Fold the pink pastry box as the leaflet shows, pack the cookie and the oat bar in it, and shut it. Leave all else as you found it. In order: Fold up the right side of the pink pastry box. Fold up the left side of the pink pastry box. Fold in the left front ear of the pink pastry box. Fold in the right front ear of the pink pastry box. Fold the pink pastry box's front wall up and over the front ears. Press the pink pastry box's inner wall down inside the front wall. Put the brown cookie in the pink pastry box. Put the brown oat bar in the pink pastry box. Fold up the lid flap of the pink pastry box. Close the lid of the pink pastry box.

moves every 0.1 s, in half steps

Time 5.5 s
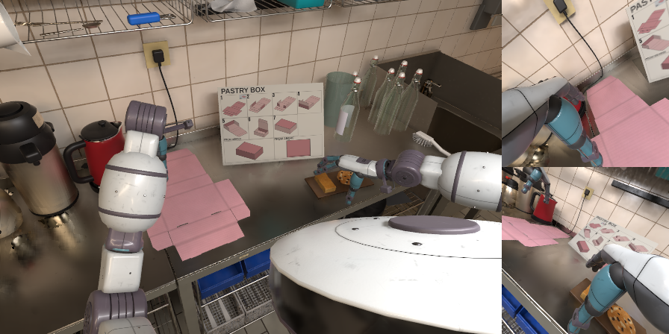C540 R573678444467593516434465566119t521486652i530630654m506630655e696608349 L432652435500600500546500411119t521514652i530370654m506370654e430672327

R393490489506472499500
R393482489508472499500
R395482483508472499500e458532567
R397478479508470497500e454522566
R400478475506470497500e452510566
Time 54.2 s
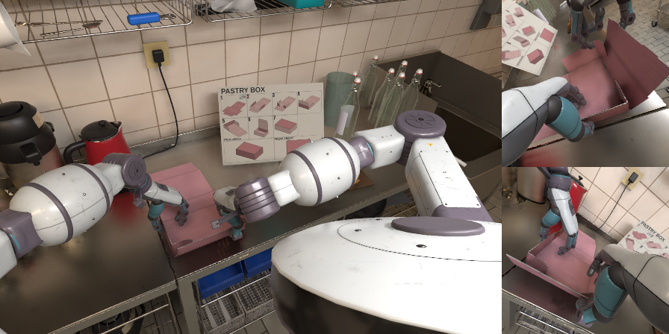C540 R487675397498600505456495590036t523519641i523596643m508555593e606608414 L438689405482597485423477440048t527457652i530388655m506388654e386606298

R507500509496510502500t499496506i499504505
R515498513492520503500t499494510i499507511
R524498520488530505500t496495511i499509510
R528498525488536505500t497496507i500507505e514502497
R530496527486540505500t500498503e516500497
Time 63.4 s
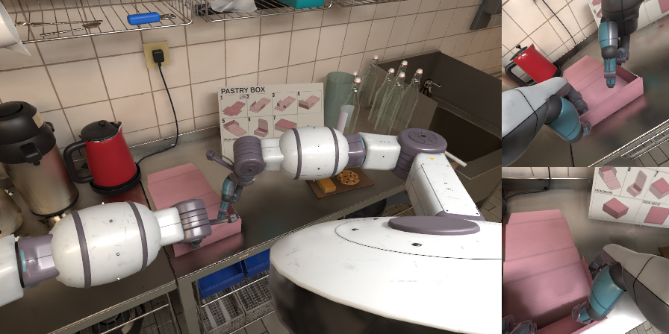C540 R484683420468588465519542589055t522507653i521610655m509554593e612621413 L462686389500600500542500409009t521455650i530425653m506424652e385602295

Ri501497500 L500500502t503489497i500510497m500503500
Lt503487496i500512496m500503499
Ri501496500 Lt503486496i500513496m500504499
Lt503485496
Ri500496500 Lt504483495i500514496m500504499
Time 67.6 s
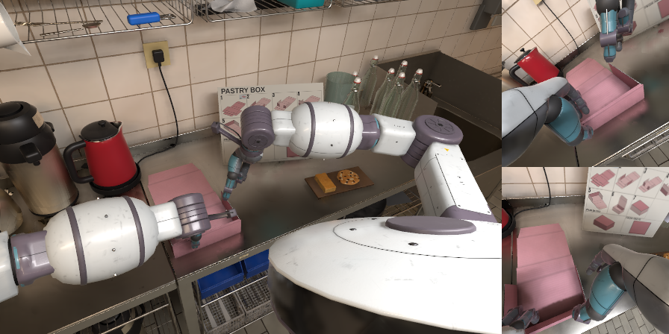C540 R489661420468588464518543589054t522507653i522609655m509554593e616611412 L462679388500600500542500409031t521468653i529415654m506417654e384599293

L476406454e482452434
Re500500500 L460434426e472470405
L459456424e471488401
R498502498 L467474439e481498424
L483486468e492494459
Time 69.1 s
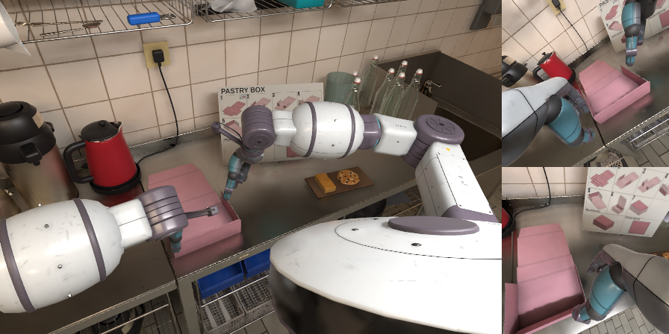C540 R489661419468588465518542589054t522507653i521609655m509554593e616610412 L454661372500600500542500409037t521471653i529413654m506413654e379591271

hold
R532508519502504496500t500504501i500499500
R567514538505508492500t500506499i500496500
R596518555507510491500t500505497i500493496e568500480
R601518557507510491500t500504496i500496500e572496476
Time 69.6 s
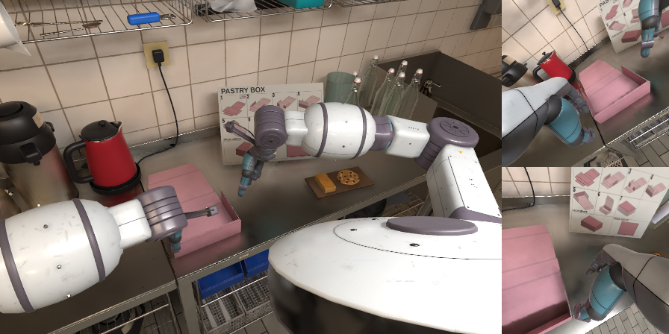C540 R503663427471591469525538589045t522513651i521603653m509554593e624611410 L454661372500600500542500409037t521471653i529413654m506413654e379591271

R603518559509512489500t500503495i500497496e573496474
R601518559509512487500t500503501i500496500m500500499e562500475
R599518559509512487500t500511504i501486499m500500497e558502475
R599518559509512487500t500498502i501499497m499500500e554500475
R601520559511516485500t500501498i500500499e552500475
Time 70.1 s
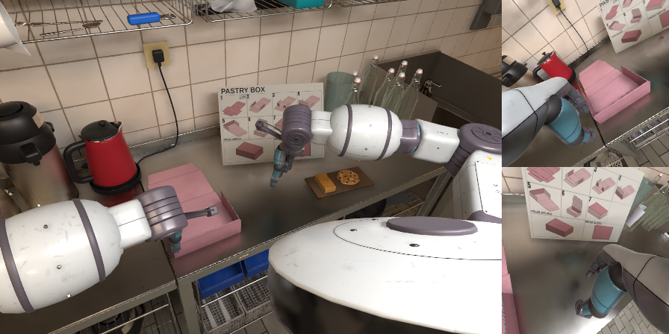C540 R528668442478595479538528588036t522518652i522596650m508554592e641611403 L454661372500600500542500409037t521471653i529413654m506413654e379591271

R601522559514518483500t500509499i501492498m500500498e542500478
R599520559514518481500t500497498i500503498m500500501e534502481
R597520559514518479500t500500501i500501500m501500500e532502483
R597516559512516481500t501507500i501494499m500500498e534502481
R601512559511514485500t500494501i500504499m500500501e536502477
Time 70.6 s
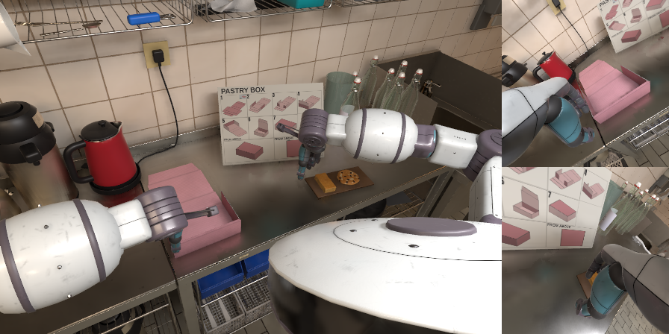C540 R554673457490599491554513584028t522524651i523591649m509554591e651611398 L454661372500600500542499409037t521471653i529413654m506413654e379592271

R603508559509512489500t500494497i499507500e540500473
R605508559509510491500t500500501i500500499m500500501e541500471
R603510559507508491500t501515500i502485498m500499496e541504471
R601512557507506491500t501519500i502482497e539504471
R592524552505506492500t501513499m500500496e530508477
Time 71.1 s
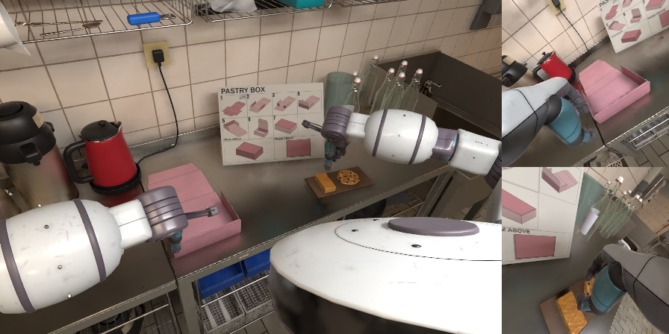C540 R578676471497600497560504580018t523530651i524584647m509553589e662612391 L454661372500600500542499409037t521471653i529413654m506413654e379591271

R576528545505506494500t500504499i500497499m500500496e528506478
R548524526t500499500i500502500m500500496
R519512510t500497500m500500496
Ri500502500m500500496
R496500498502500500500t500498500m500500496
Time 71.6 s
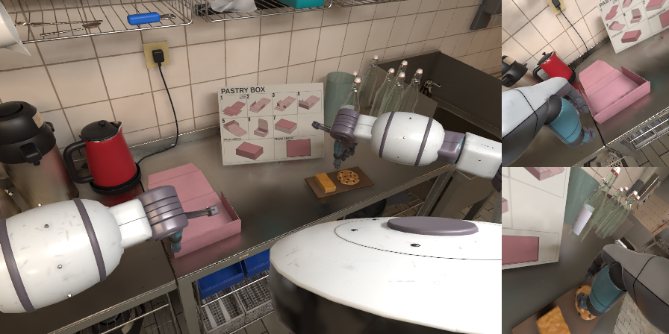C540 R589679477500600499562501578015t523533650i524583646m509554582e665613388 L454661372500600500542500409037t521471653i529413654m506413654e379591271

Ri500501500m500501497
Rt500498500i500501500m500501498
R500508502i500502500m500501498
R496522500m500501498
R492534499t500499500
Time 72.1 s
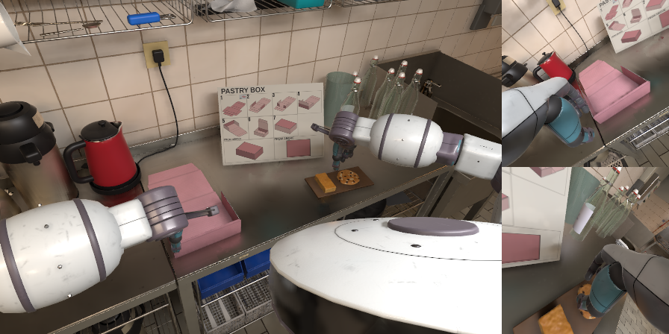C540 R588682477499600499562501578019t523531650i524585646m509555578e665613388 L454661372500600500542500409037t521471653i529413654m506413654e379591271

R490538499
R494528499t500499500
R496516498
Rt500499500i499501500
hold
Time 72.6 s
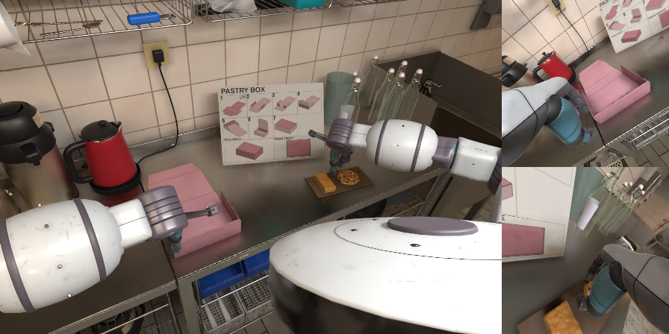C540 R587687477500600499562501578020t523530650i524586646m509556578e663615389 L454661372500600500542500409037t521471653i529413654m506413654e379591271

hold
hold
Rt500499500
R502500502
hold
R502500502
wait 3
R498502500
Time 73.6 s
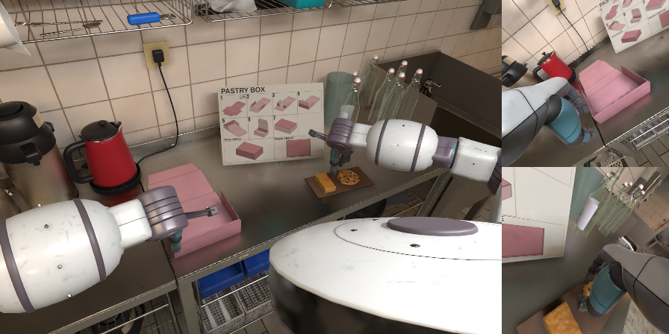C540 R587687477499600499562501578021t523529650i524586647m509556578e663615389 L454661372500600500542500409037t521471653i529413654m506413654e379591271

R498506500
R500512500
R500514500
R500514500
R500512500
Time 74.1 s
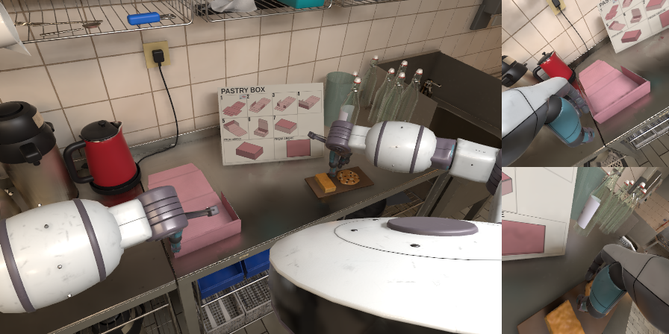C540 R587690477499600499562501578021t523529650i524586647m509556578e663616389 L454661372500600500542500409037t521471653i529413654m506413654e379591271

R502512500
R500512500
R500500500
hold
Rt500499501
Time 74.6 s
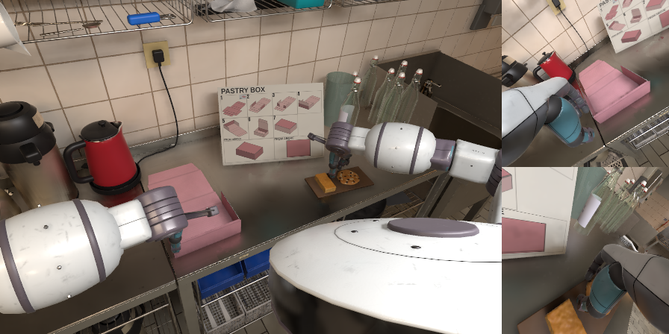C540 R587691477499600499562501578021t523529650i524586647m509556578e663616389 L454661372500600500542500409037t521471653i529413654m506413654e379591271

hold
hold
hold
R510500495
R523500490502502498500
R535500485
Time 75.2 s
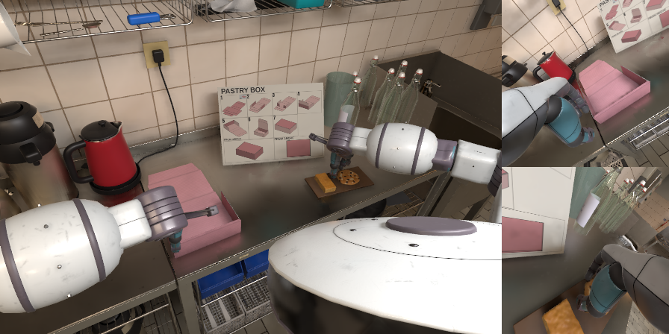C540 R589690476500600500563500578021t523529651i524586647m509556578e665616388 L454661372500600500542499409037t521471653i529413654m506413654e379591271

R540500483i500501501
R542500482i500500501
R540502481
R542502482t500501500
R542502482t499498500i499502500m500500501
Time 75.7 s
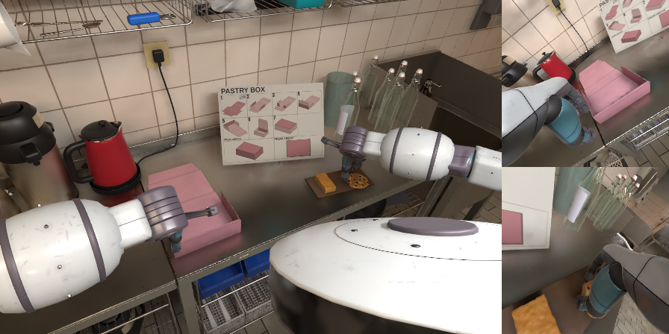C540 R599690472500600500563500578022t523529651i523587647m509555578e672616381 L454661372500600500542500409037t521471653i529413654m506413654e379591271

R542502482t499494500i499505500m500500502
R542502482m500500504
R536502483
R529500487t499500500i500499500
R519500492t499502500
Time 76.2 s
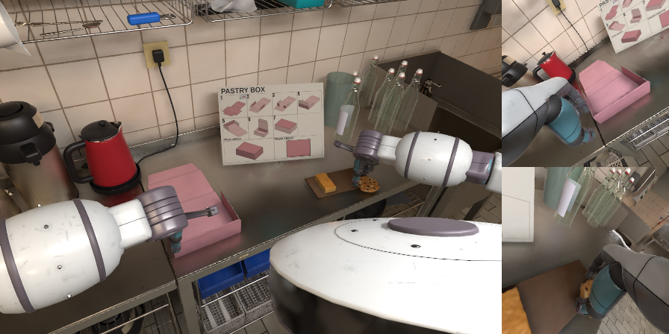C540 R608690467500600500563500578029t523524651i523591648m509555582e679616374 L454661372500600500542500409037t521471653i529413654m506413654e379591271

Rt499503500i500497500
Rt499503500
Rt499503500i500497500m500500499
Rt500504499i500497499
R500496502t501501501i500501501
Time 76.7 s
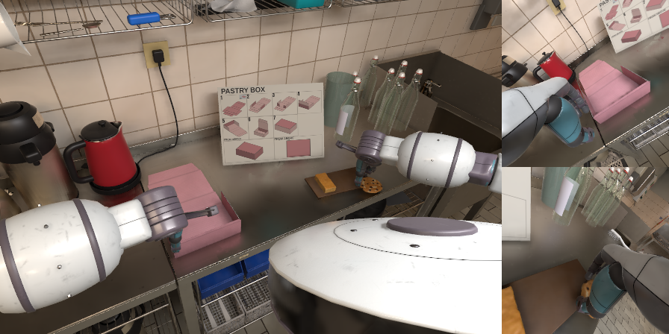C540 R609690467500600500563500578025t522526651i523588648m509556582e680615373 L454661372500600500542500409037t521471653i529413654m506413654e379591271

R500488500t498488503i498513506m500499504
R500484500t499473503i499524507m500500507
R500488500t499474501i499524505m500500508
R502496498t500481499i500517501m500500507
R502500496500502500500i500510500m500499505
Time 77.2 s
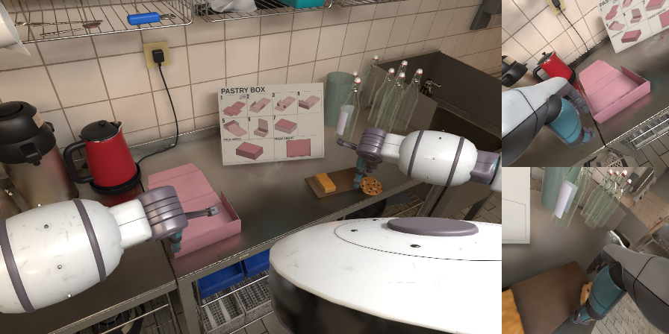C540 R609688467500600500563500578065t521500653i522615655m509555590e680615373 L454661372500600500542500409037t521471653i529413654m506413654e379591271

R507502493500508500500t500496500
R511500487500512500500m500500501
R516500483500514500500
R520500480500516500500
R520500482500516500500
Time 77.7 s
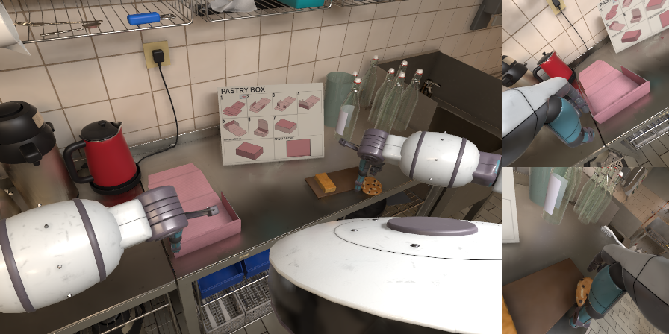C540 R612688464500600501570500571071t521496653i522620655m509554593e681615371 L454661372500600500542500409037t521471653i529413654m506413654e379591271

R518500483500516500500
R509500487498510500500
hold
hold
hold
